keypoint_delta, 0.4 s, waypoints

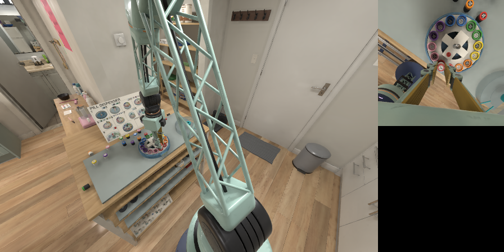R -198 634 587, 0 100 0, 25 0 97, 25. Base. Camera 746, 0 64 77, 100 0 0

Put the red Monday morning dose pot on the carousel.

R499513500502501505500500496 B500500500
